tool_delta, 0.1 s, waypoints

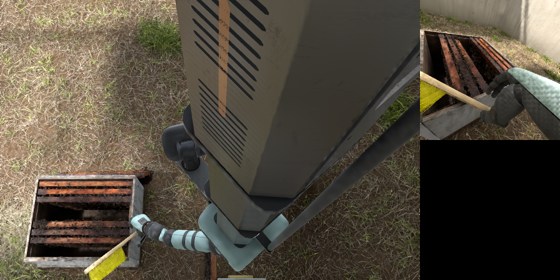R -387 1933 288, -22 96 -19, -65 0 76, 37, tips 15 21 124, 23 73 125, 5 74 125, -13 74 121, -34 75 109. Base. Camera 2261, -2 93 36, 100 2 0

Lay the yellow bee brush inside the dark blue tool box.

R501499513501492499495t500504500i500498500m500499500r500498500l501497500 B500500500
